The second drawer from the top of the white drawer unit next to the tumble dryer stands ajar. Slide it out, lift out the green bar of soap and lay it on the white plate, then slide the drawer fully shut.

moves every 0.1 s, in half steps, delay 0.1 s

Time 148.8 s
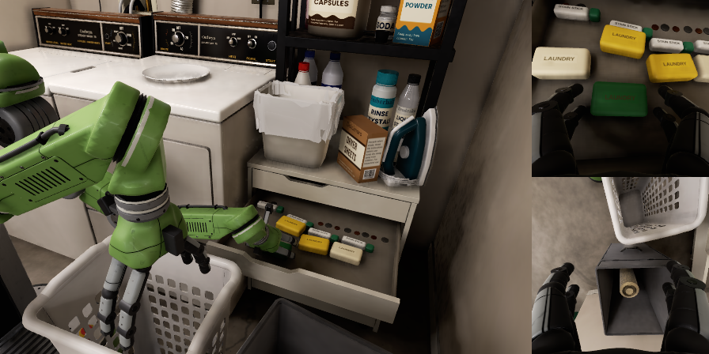C530 R465597331500600500553500585126t518426647i518574647m482574647r482426647e393561341 L511670438531577556591492460106t518561646i518439646m482439647r482560647e417629424

L502502507475502518500
L504502508470502520500
L502504507470502520500
L502504507470502520500
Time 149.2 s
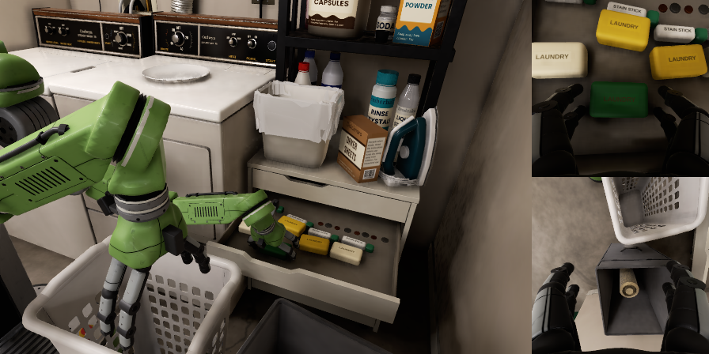C530 R465597331500600500552500585126t518426647i518574647m482574647r482426647e393561341 L512671439522588542591496460106t518561646i518439646m482439647r482560647e422623429

L502502507470500517500t500495500i500503500m500502500r500499500
L500502506476500513500t500489500i500509500m500508500r500493500
L500500503485500508500t500487500i500513500m500512500r500489500
L499500502493500505500i500506500m500511500r500489499
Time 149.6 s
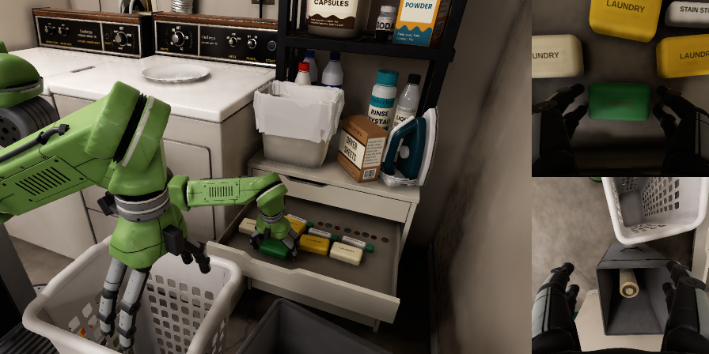C530 R465597331500600500553500585126t518426647i518574647m482574647r482426647e393561341 L512673440511597523592499460098t518556646i518443646m482442647r482559647e428615434

Lt500498500i500501500m500505500r500496499
Lt500506500i500503500m500502500
Lt500499501i500514501m500512501r500490501
Lt500490501i500524499m500523499r500478500
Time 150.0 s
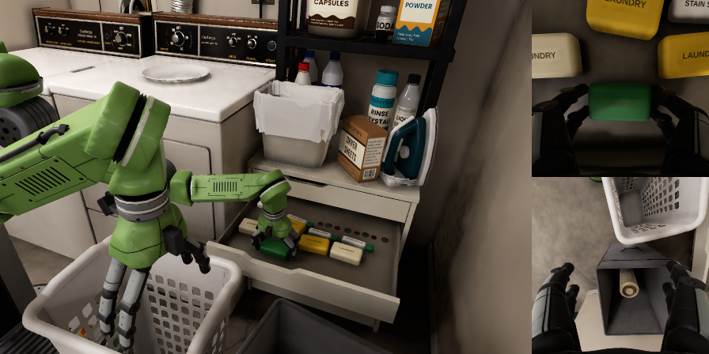C530 R465597331500600500553500585126t518426647i518574647m482574647r482426647e392561341 L513673440509598520592500460089t518552646i518447646m482448647r482552646e430612435

L496496499t500483500i500529497m500528497r500471498
Li500527497m500526497r500470498
hold
hold
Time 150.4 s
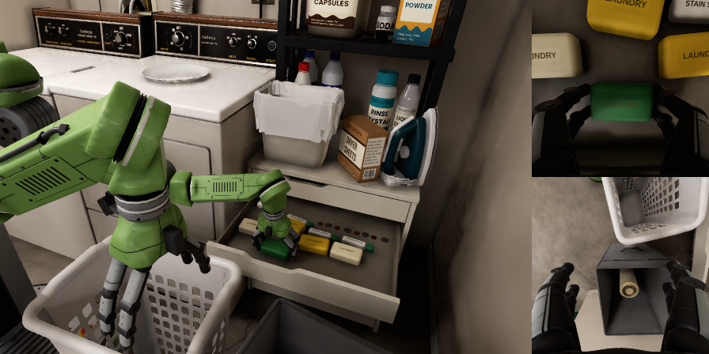C530 R465597331500600500552500585126t518426647i518574647m482574647r482426647e393561341 L512673440509598520592500460084t518552647i518452647m482452647r482552646e430613435

L497496500
L497492500
L496488502
L494478500
L493468502
L495452503
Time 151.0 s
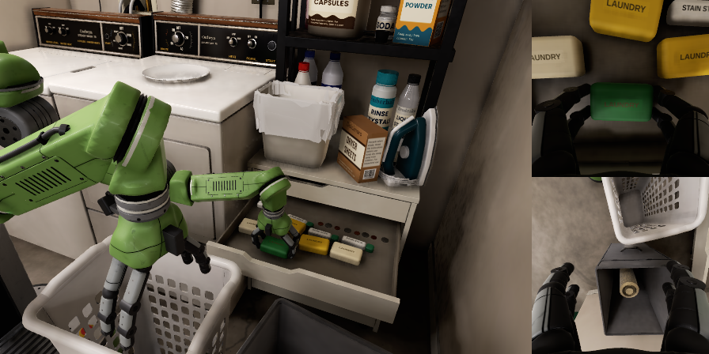C530 R465597331500600500553500585126t518426647i518574647m482574647r482426647e392561341 L512671440509598520592500460084t518552647i518452647m482452647r482552647e429613435

L493444505
L493438505
L492442504500500500500
L493454502
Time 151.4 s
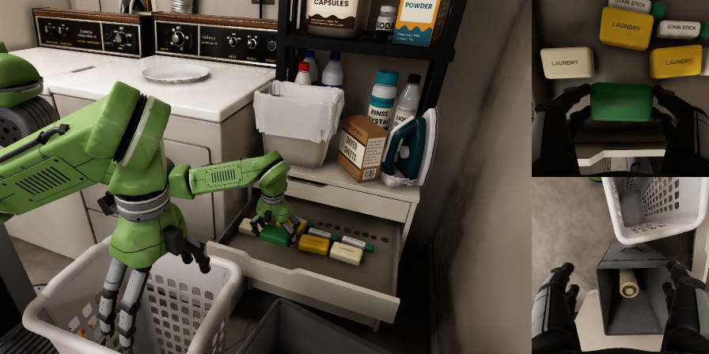C530 R465597331500600500552500585126t518426647i518574647m482574647r482426647e392561341 L512660441509597520591500460084t518552647i518452647m482452647r482552647e429611436

L493468502
L496482502
L497492500
hold
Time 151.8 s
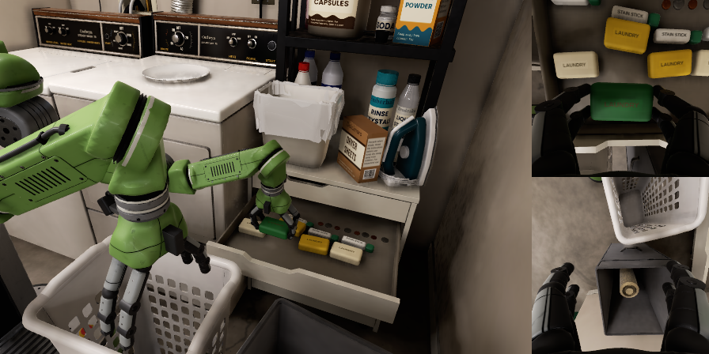C530 R465597331500600500553500585126t518426647i518574647m482574647r482426647e393561341 L511654442509598520591500460084t518552647i518452647m482452647r482552647e430609436

hold
L495482506
L492466512501500498500
L489440525505500497500
L486420535505498497500
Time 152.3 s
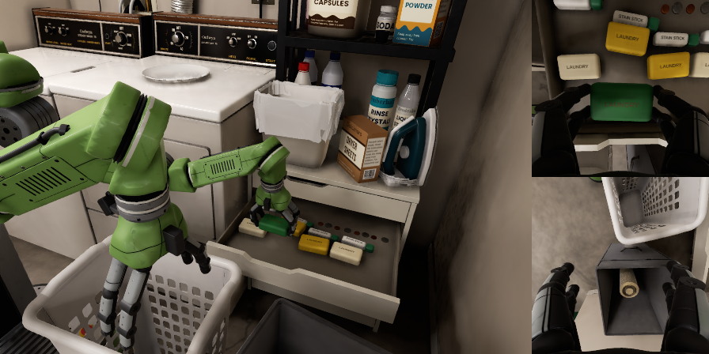C530 R465597331500600500553500585126t518426647i518574647m482574647r482426647e392561341 L511651443510597520591499459084t518552647i518452647m482452647r482552647e429608437

L486402541507498495500
L487398544508498496500
L488396542508498496500
L489394543508498496500
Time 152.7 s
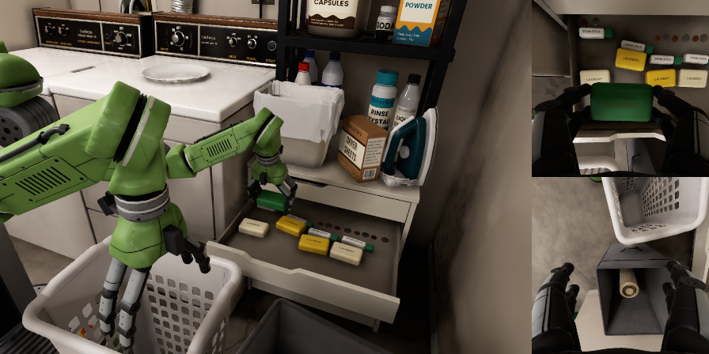C530 R465597331500600500553500585126t518426647i518574647m482574647r482426647e392561341 L509633451513596525592498460084t518552647i518452647m482452647r482552647e429601439

L491396545508498496500
L493396546507498495500
L491398548507496495500
L490398549510496495500
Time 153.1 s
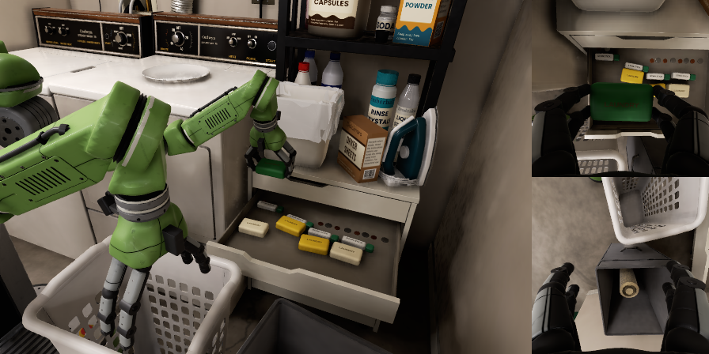C530 R465597331500600500553500585126t518426647i518574647m482574647r482426647e393561341 L507612461515594530592498461084t518552647i518452647m482452647r482552647e429588443

L490400549510496495500
L487402552507496495500
L482404558507496495500
L478408563507496495500
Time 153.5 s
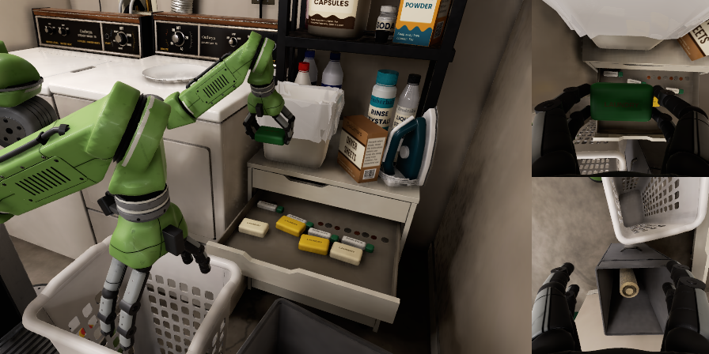C530 R465597331500600500553500585126t518426647i518574647m482574647r482426647e393561341 L506591472517592536593497464084t518552647i518452647m482452647r482552647e428573447

L473416566507496495500
L468422569507496495500
L461428574504496495500
L454434576504496495500
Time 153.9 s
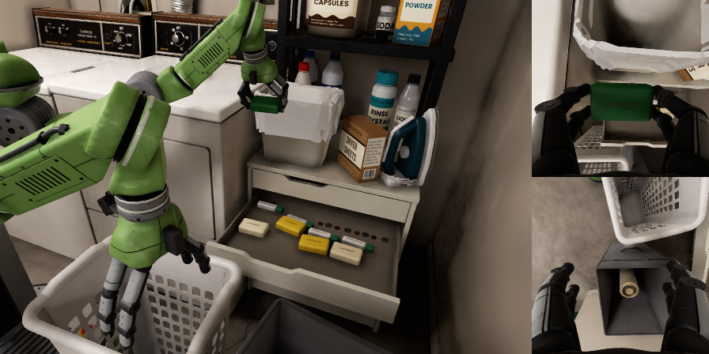C530 R465597331500600500552500585126t518426647i518574647m482574647r482426647e392561341 L501574486519590540594495467084t518552647i518452647m482452647r482552647e426561453

L446444580503494497500
L442452582503494497500
L437460583e477490543
L434468581503496500500e478498544
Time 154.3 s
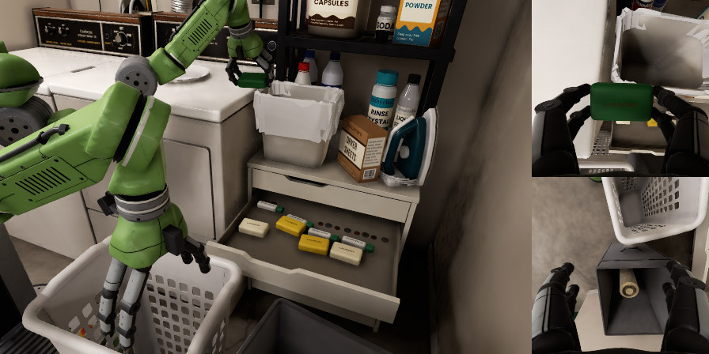C530 R465597331500600500552500585126t518426647i518574647m482574647r482426647e393561341 L491562504520588543595493470084t518552647i518452647m482452647r482552647e420554461

L432472581501494498500
L427476580500494500500
L423480582
L423486579499496502500
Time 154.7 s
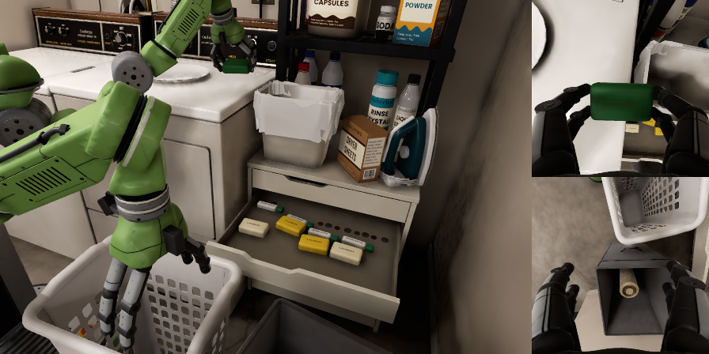C530 R465597331500600500553500585126t518426647i518574647m482574647r482426647e393561341 L477556521519588544596493473084t518552647i518452647m482452647r482552647e413553470

L422490580499494502500
L421494578497494500500
L420496576497496500500e470506548
L418498575497496503500e470508548
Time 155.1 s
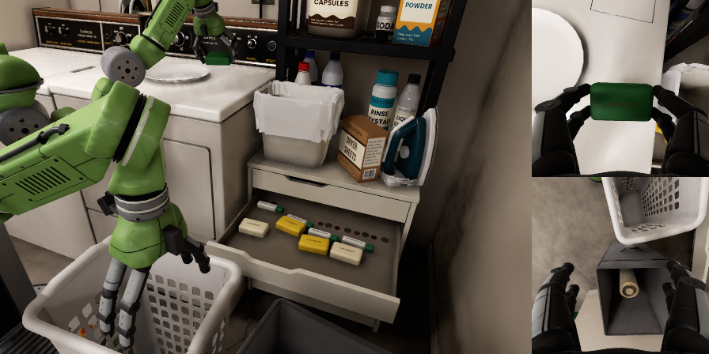C530 R465597331500600501552500585126t518426647i518574647m482574647r482426647e393561341 L461555538517589543597493476084t518552647i518452647m482452647r482552647e404552479

L418500575497496503500
L418502575496496502500
L418506575495496503500
L418510572495496503500
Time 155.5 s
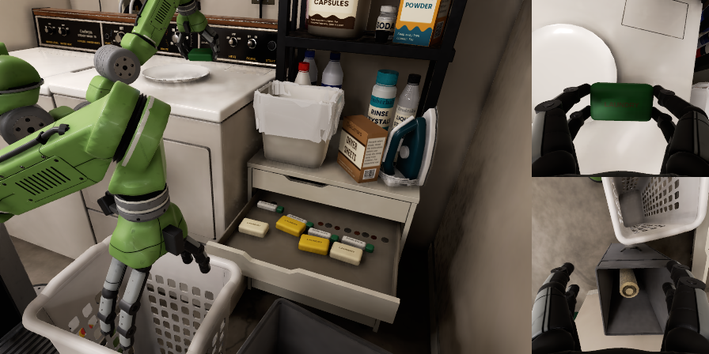C530 R465597331500600500552500585126t518426647i518574647m482574647r482426647e393561341 L444555555515590541598494479084t518552647i518452647m482452647r482552647e397553489

L418514569493496505500
L420516566492496506500
L431520557491496508500
L446524546489496507500
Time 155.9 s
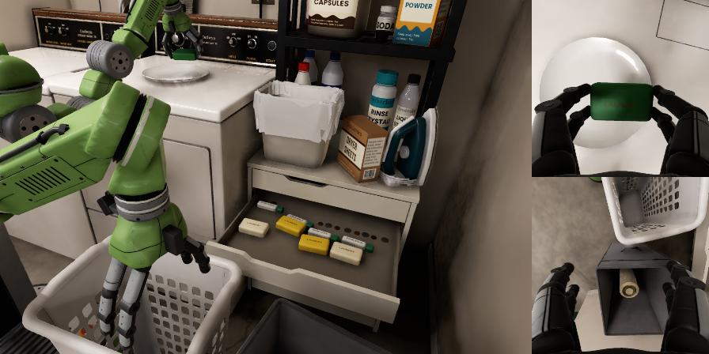C530 R465597331500600500552500585126t518426647i518574647m482574647r482426647e393561341 L427559570510593536598496482084t518552647i518452647m482452647r482552647e389551499

L465520526492496506500
L480514512493498505500
hold
hold
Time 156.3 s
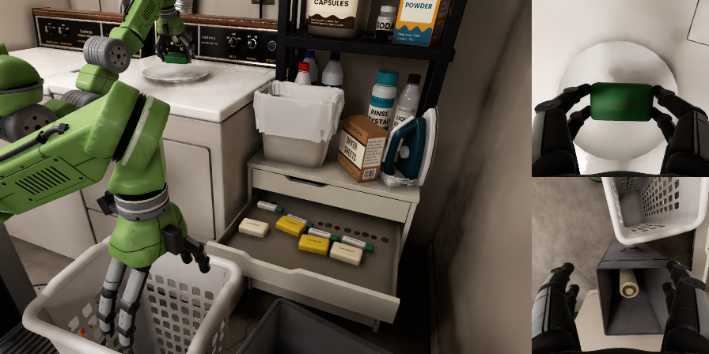C530 R465597331500600500553500585126t518426647i518574647m482574647r482426647e393561340 L419564576505596529599500484084t518552647i518452647m482452647r482552647e386549503

hold
L498498499
hold
L498504499
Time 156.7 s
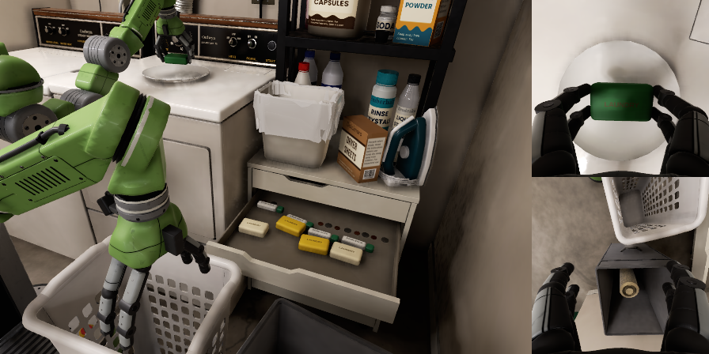C530 R465597331500600500552500585126t518426647i518574647m482574647r482426647e393561341 L419564577505596529599500484084t518552647i518452647m482452647r482552647e386549504

L497510497497500500500
L497520497494500500500
L496528499494500500500
L497532500496500502500
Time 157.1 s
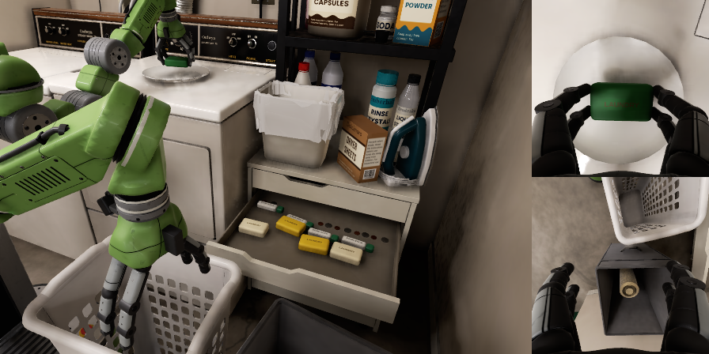C530 R465597331500600500553500585126t518426647i518574647m482574647r482426647e393561341 L419567576505596527599500484084t518552647i518452647m482452647r482552647e386550504

L497528500496500502500
L497520497
L497512497497500500500
L497506497
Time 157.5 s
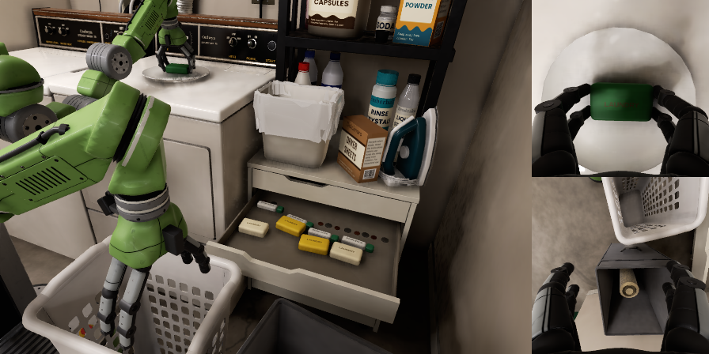C530 R465597331500600500552500585126t518426647i518574647m482574647r482426647e393561341 L419573577504597524599500484084t518552647i518452647m482452647r482552647e386554504

L496502499
hold
L497500497t500489500i500520499m500519499r500478499
Lt500496500i500507500m500507500r500492500
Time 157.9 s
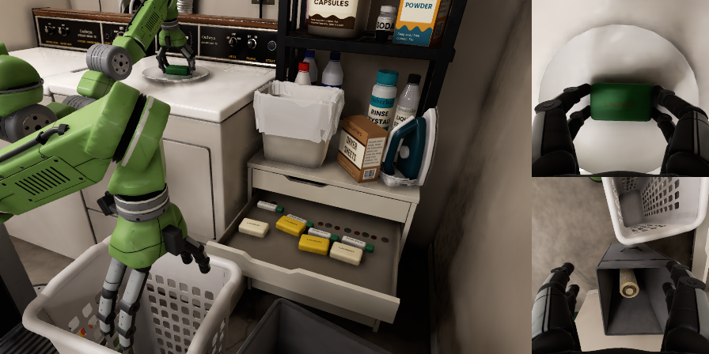C530 R465597331500600500553500585126t518426647i518574647m482574647r482426647e393561341 L419574577504597523599500484084t518552647i518452647m482452647r482552646e386555505

Lt500501500i500499500m500499500r500501500
Lt500501500i500499500m500499500r500501500
L497498500t500502500i500498500m500498500r500501500
Lt500502500i500498500m500498500r500502500
Lt500505500i500493500m500494500r500505500
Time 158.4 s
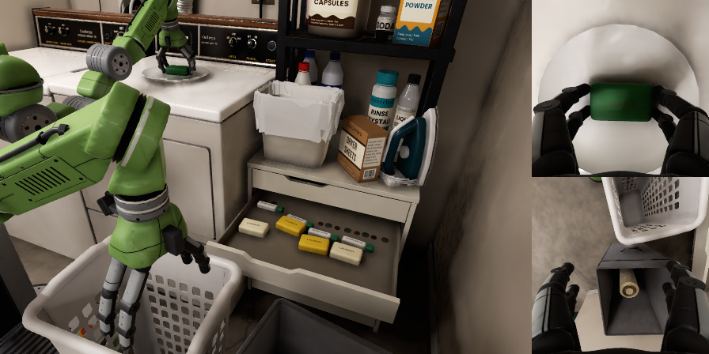C530 R465597331500600500552500585126t518426647i518574647m482574647r482426647e393561341 L419574576504597523599500484089t518554647i518449647m482449647r482554646e386555505

Lt500508500i500489500m500489500r500510500
Lt500506500r500507500
Lr500503500
hold
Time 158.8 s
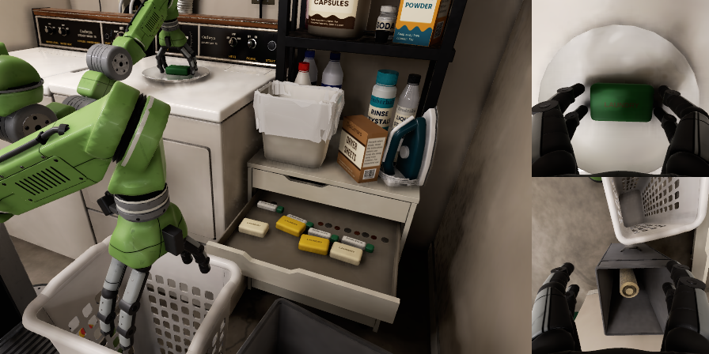C530 R465597331500600500553500585126t518426647i518574647m482574647r482426647e393561341 L419574577503597523599500484106t519562647i518440647m482440647r482562646e386555505

hold
hold
hold
L497492497
L497482497501500498500
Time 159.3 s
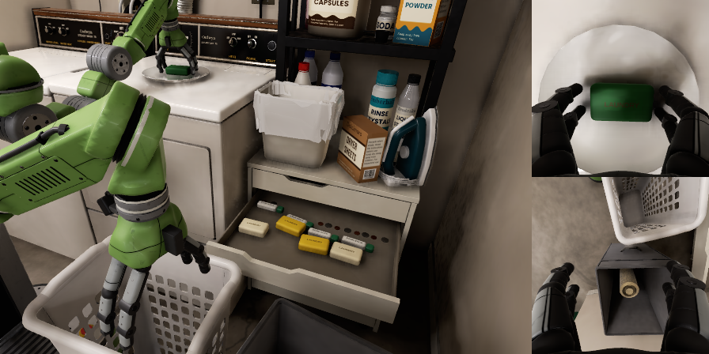C530 R465597331500600500553500585126t518426647i518574647m482574647r482426647e393561341 L419574577504597523599500484108t519562647i518438647m482438647r482562646e386555505

L502464494504500498500
L506456492507500498500
L504466493
L500486497
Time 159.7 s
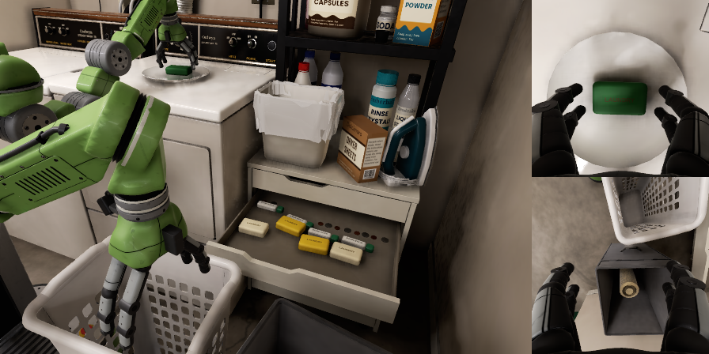C530 R465597331500600500552500585126t518426647i518574647m482574647r482426647e393561341 L420568576504596526599500484108t519562647i518438647m482438647r482562646e386551504

hold
hold
L521474481507506498500
L548450462513510498500
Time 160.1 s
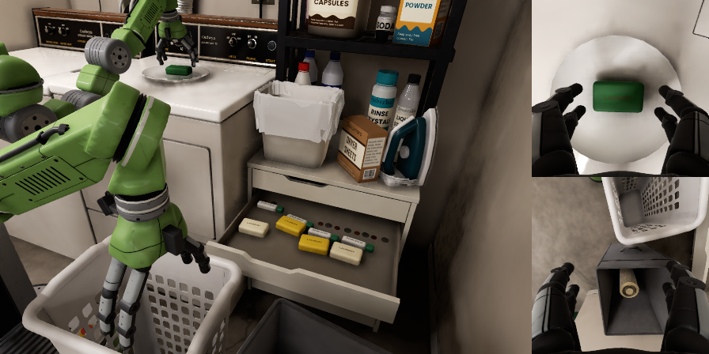C530 R465597331500600500552500585126t518426647i518574647m482574647r482426647e393561341 L420567576504596527599500484108t519562647i518438647m482438647r482562646e386550504

L568444447514512499500
L577454440513514500500
L581464432513518500500
L581472429513518500500t500497500i500502500m500502500r500497500
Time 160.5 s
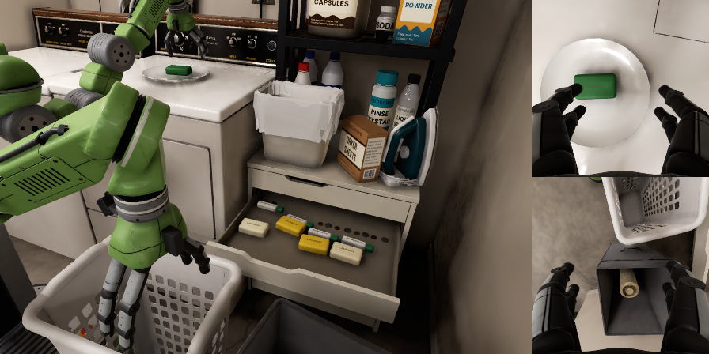C530 R465598331500600500553500585126t518426647i518574647m482574647r482426647e393561340 L434557567508593535597501476108t519562647i518438647m482438647r482562646e393546497

L577480424513518500500t500494500i500507501m500506501r500493501
L577488418510520501500t500498500i500502500m500502500r500498500
L574496416510520503500t500494500i500506500m500505500r500494500
L571502416510520503500t500491500i500509500m500509500r500490500
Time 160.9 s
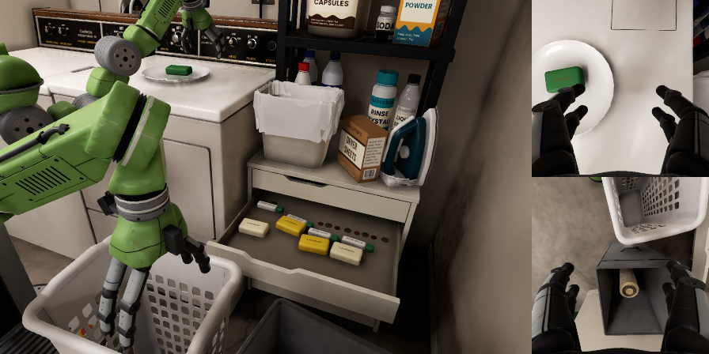C530 R465597331500600500552500585126t518426647i518574647m482574647r482426647e393561341 L451553551512590542593505463100t519558647i518442647m482442647r482558647e401547486

L568508413510520503500t500491500i500511500m500511500r500488500
L565512411509520505500t500493500i500510500m500511500r500495500
L562518408509518505500t500495500i500504500m500504500r500495500
L559522406509518505500t500498500i500500499m500499500r500499500
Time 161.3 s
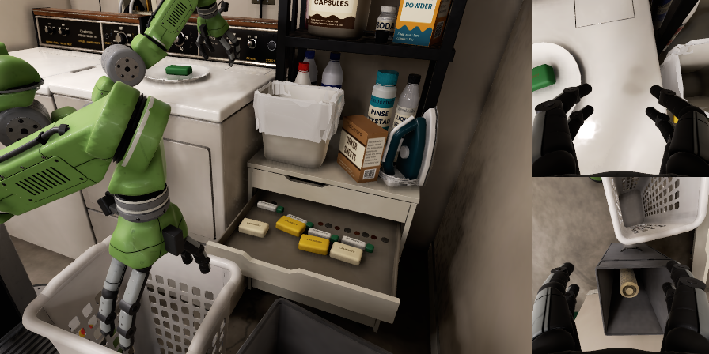C530 R465597331500600500553500585126t518426647i518574647m482574647r482426647e393561341 L467554533516587547586511450080t518549647i518453647m482452647r482548647e407551475

L556526406508520506500t500501500i500508500m500507500r500490500
L553530406506520508500t500502500i500502500m500502500r500498500
L550532406506520508500t500501500m500500499
L549534405506520508500t500491499i500509499m500509499r500491499
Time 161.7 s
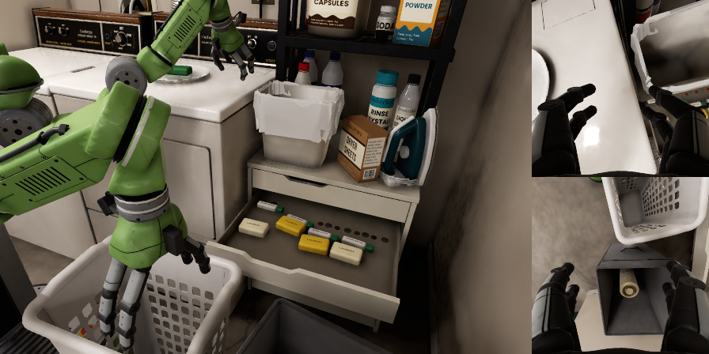C530 R465597331500600500553500585126t518426647i518574647m482574647r482426647e393561341 L480560514518585549578519440074t518548647i518458647m482457647r482542647e412557464

L546536405504520508500t500498500i500498500m500499500r500501500
L543538406504520508500t500498500i500497500m500499500
L542540404504522508500r500506500
L540542403502522510500m500498500
